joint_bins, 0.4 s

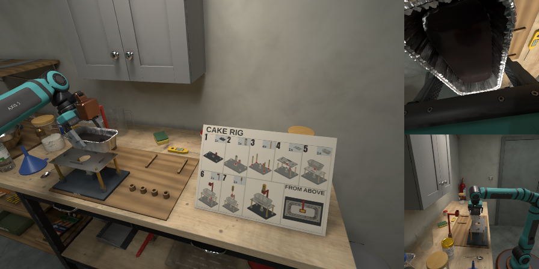R joints -5 -10 96 -28 100 102, 525 -62 219, -8 -47 -88, 98 -18 1, 98. Base. Camera -114 -593 611, 86 14 -49, 14 -99 -5

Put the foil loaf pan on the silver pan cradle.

112 125 136 131 130 146 222 128 128 128
